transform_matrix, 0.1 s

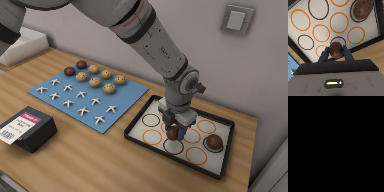R 609 -249 65, 8 -3 -100, -34 -94 0, 45. Base. Camera 182 -363 558, 68 37 -63, 50 -86 4
matrix: 0.938 -0.339 0.077 0.609 -0.338 -0.941 -0.029 -0.249 0.083 0.001 -0.997 0.065; gripper: 0.045
base: 0.000 0.000 0.000

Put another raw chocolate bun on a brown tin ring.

matrix: 0.938 -0.339 0.076 0.609 -0.338 -0.941 -0.031 -0.250 0.082 0.004 -0.997 0.063; gripper: 0.044
